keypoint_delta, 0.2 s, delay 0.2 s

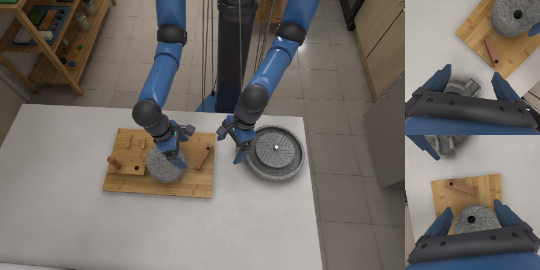R -90 757 332, 34 94 -10, -1 -10 -100, 94. L 68 756 342, -25 94 -23, -47 9 88, 94. Base. Camera 883, -3 89 46, 100 3 0

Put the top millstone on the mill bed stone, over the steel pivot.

R400508485486503504521495507 L406510497513502518463495499 B500500500
